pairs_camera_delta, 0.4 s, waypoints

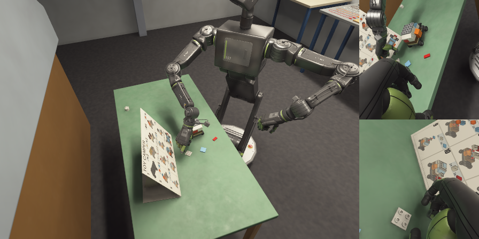R 39 173 1250, 4 72 69, -48 62 -62, 25, tips 16 19 106, 16 75 108, 6 43 74, -10 40 66, -21 39 60. L 444 53 1112, 5 71 70, 90 28 -34, 25, tips 16 -19 124, 15 -74 125, 6 -44 74, -10 -40 66, -22 -39 59. Base. Camera 1773, -5 -72 -69

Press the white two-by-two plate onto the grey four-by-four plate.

R: position x=+9 y=+14 z=+8 rotation rx=-0.2 ry=-0.1 rz=+0.0 grip=+1 thumb thumb_x=+0 thumb_y=-1 thumb_z=+0 index index_x=+0 index_y=+0 index_z=+0 middle middle_x=+0 middle_y=+0 middle_z=+1 ring ring_x=+0 ring_y=+0 ring_z=+1 little little_x=+0 little_y=+0 little_z=+0 | L: position x=+0 y=+0 z=+0 grip=-1 thumb thumb_x=+0 thumb_y=+0 thumb_z=+0 index index_x=+0 index_y=+1 index_z=+0 middle middle_x=+0 middle_y=+0 middle_z=+0 ring ring_x=+0 ring_y=+0 ring_z=+0 little little_x=+0 little_y=+0 little_z=+0 | base forward=+0 left=+0 turn_left=+0.0
